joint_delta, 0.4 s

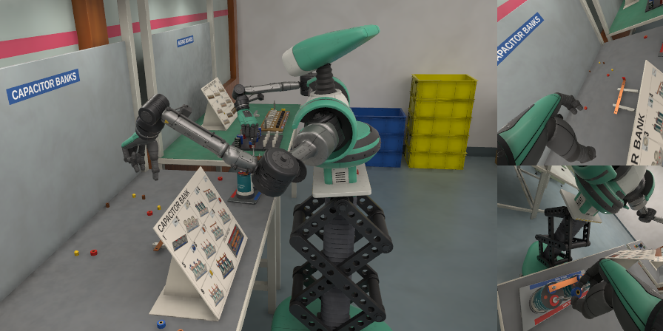R joints 110 84 -106 108 127 -93 -100, 342 -323 199, 2 0 -100, -55 83 -1, 8, tips 15 31 124, 15 62 125, 7 45 63, -10 42 56, -22 41 51. L joints 73 69 -36 80 97 -89 -31, 519 418 345, 0 -1 -100, -76 65 -1, 73, tips 15 -3 125, 24 -91 126, 6 -91 126, -10 -40 66, -21 -39 59. Torso joints 265. Base. Camera 58 1493 784, 15 -92 -36, -99 -15 -3

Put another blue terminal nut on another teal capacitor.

R464561487541467517467492t501512497i502489497m500500500r500500500l501499501 L500500500500499500500499t500500500m500500500r500500500l499500499 B500500500
